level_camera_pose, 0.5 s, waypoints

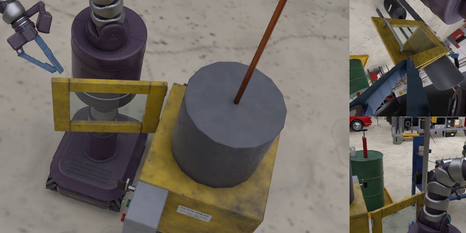R -172 1463 1092, 66 56 -51, 75 -39 54, 0. Camera 2632, 13 83 54, 99 -16 0
R457866523566556449575461554000

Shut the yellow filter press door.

R457866522565557449575462554001
